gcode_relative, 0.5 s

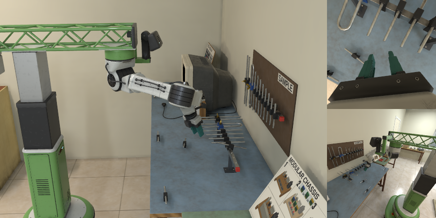R 713 109 146, 33 26 -91, 61 -79 0, 38. Base. Camera 540 -1680 978, -1 93 -36, 100 0 -2

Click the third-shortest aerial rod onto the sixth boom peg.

G91 G1 X-82.9 Y72.3 Z-22.4 A0.7 B-0.6 C19.1 S38.4
